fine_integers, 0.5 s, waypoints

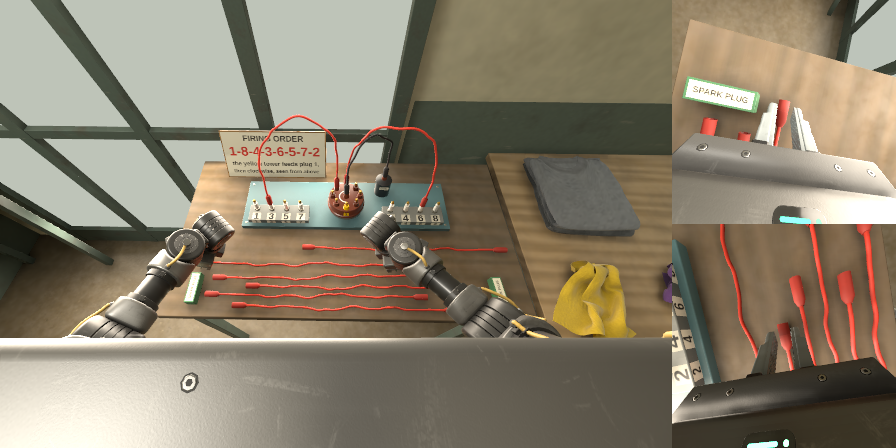R 437 -195 34, -1 -42 -91, -100 2 0, 21. L 448 400 35, 0 50 -87, 100 -1 0, 21. Base. Head 0 60. Camera 117 0 818, 50 0 -87, 0 -100 0
43726,-19469,3431,19530,-19994,4328,2069,44820,40034,3470,-19357,-19227,-5157,2069,0,0,0,-10,10476

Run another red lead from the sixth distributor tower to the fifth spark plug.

43766,-19389,1626,19521,-20053,4417,2069,44770,40074,1565,-19393,-19111,-5243,2069,4,0,3,-5,10474
